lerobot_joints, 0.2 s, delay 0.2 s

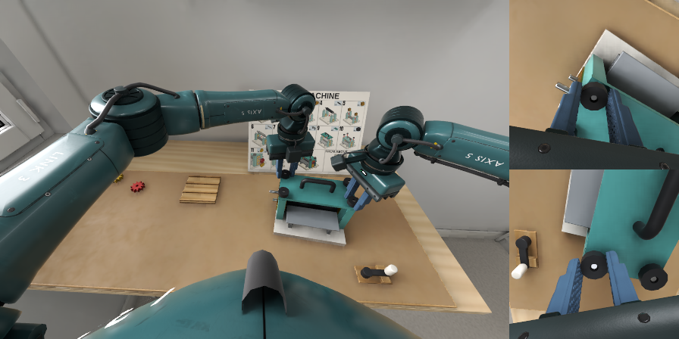R joints 81 58 -84 117 -95 90 130, 401 -237 150, 0 0 -100, 95 32 0, 27. L joints 91 -3 -97 64 -86 84 -103, 492 -72 149, -1 0 -100, 18 -98 0, 28. Torso joints 459. Base. Camera 110 3 539, 71 2 -71, 3 -100 0
{"right_j1.pos": 80.7, "right_j2.pos": 58.5, "right_j3.pos": -84.0, "right_j4.pos": 117.1, "right_j5.pos": -95.1, "right_j6.pos": 90.3, "right_j7.pos": 129.6, "right_grip.pos": 25, "left_j1.pos": 90.8, "left_j2.pos": -2.6, "left_j3.pos": -96.9, "left_j4.pos": 64.4, "left_j5.pos": -85.5, "left_j6.pos": 84.2, "left_j7.pos": -102.7, "left_grip.pos": 25, "t1.pos": 458.9, "forward.pos": 0.0, "left.pos": 0.0, "turn_left.pos": 0.0}

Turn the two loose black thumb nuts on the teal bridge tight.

{"right_j1.pos": 80.9, "right_j2.pos": 58.2, "right_j3.pos": -84.2, "right_j4.pos": 116.6, "right_j5.pos": -94.6, "right_j6.pos": 90.6, "right_j7.pos": 169.4, "right_grip.pos": 0, "left_j1.pos": 90.3, "left_j2.pos": -3.0, "left_j3.pos": -96.3, "left_j4.pos": 63.9, "left_j5.pos": -86.4, "left_j6.pos": 85.0, "left_j7.pos": -142.5, "left_grip.pos": 0, "t1.pos": 458.8, "forward.pos": 0.0, "left.pos": 0.0, "turn_left.pos": 0.0}
